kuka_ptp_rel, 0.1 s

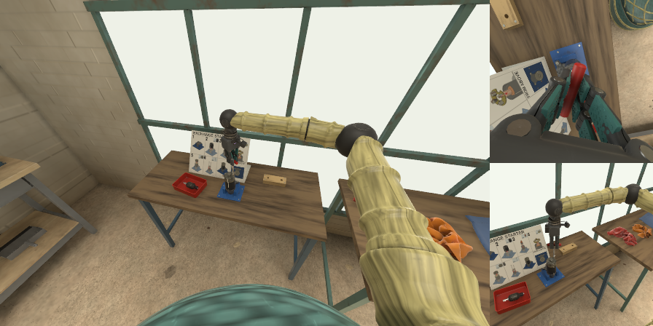R joints 93 26 86 88 -87 -87 25, 810 -10 275, 0 0 -100, -61 79 0, 14. Torso joints 783. Camera 135 -9 821, 76 -8 -64, -10 -99 0

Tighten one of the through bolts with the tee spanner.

PTP_REL {A1 -0.11, A2 0.02, A3 0.40, A4 -0.11, A5 0.00, A6 -0.38, A7 -11.04}
GRIP(0.0)
SET_torso({t1 -2.4})
